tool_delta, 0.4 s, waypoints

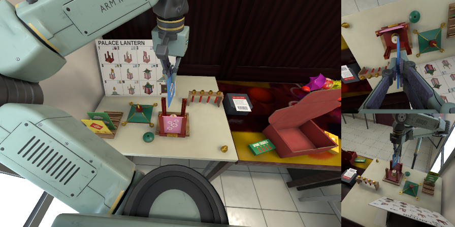R 2 250 360, 1 100 7, -96 -1 28, 3. Base. Camera 547, 0 78 63, 100 0 0

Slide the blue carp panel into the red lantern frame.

R496441515499498475497 B500500500
